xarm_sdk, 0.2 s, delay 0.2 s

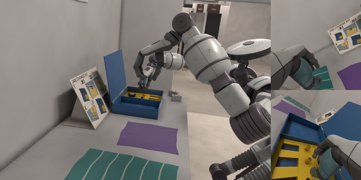R 685 -450 100, 6 4 -100, 62 79 6, 31, tips 22 31 153, 34 82 154, 9 83 154. L 723 355 373, 2 0 -100, -100 4 -2, 29, tips 22 -33 154, 34 -82 155, 9 -82 155. Base. Camera 795 1386 598, -2 -96 -27, -100 0 8
right.set_servo_cartesian([685.5, -450.4, 99.7, 176.4, 1.3, 141.9])
right.set_gripper_position(219)
right.move_thumb(21.7, 31.3, 152.9)
right.move_index(33.8, 81.9, 154.2)
right.move_middle(9.2, 83.0, 154.3)
left.set_servo_cartesian([722.9, 354.9, 372.6, -178.7, 0.0, -92.6])
left.set_gripper_position(205)
left.move_thumb(21.8, -33.2, 153.6)
left.move_index(33.8, -82.0, 155.0)
left.move_middle(8.7, -82.4, 154.5)
base.move(0.0, 0.0, 0.0)

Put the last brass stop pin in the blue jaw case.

right.set_servo_cartesian([682.7, -493.1, 115.8, 176.1, 1.0, 123.3])
right.set_gripper_position(224)
right.move_thumb(21.7, 32.5, 152.8)
right.move_index(33.8, 83.1, 154.2)
right.move_middle(9.1, 84.0, 154.3)
left.set_servo_cartesian([768.1, 261.6, 380.6, -178.0, 0.0, -93.7])
left.set_gripper_position(203)
left.move_thumb(21.8, -33.5, 153.6)
left.move_middle(8.7, -82.4, 154.6)
